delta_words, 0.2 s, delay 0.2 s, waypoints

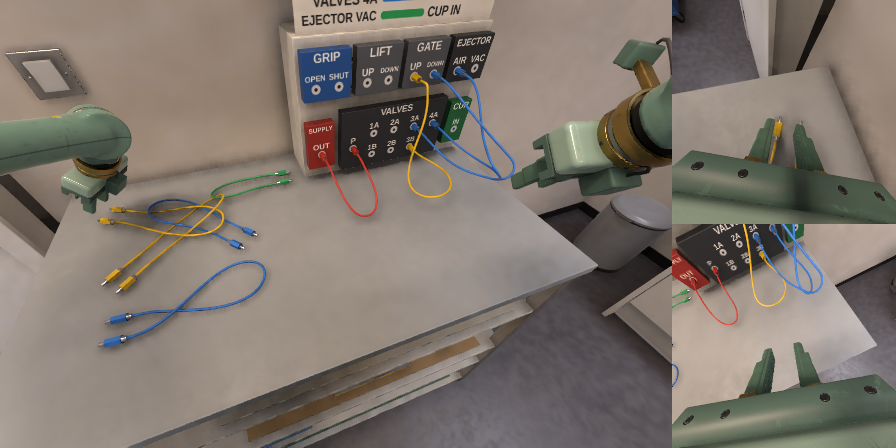R 275 237 315, -5 82 57, 100 0 10, 28. L -519 401 454, -57 82 8, 13 -1 99, 28. Base. Head 0 46. Camera 1287, 0 72 69, 100 0 0

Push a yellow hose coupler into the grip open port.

R right 1 near 1 tipaway 0 L down 5 away 1 tipaway 0 B500500499 E500495
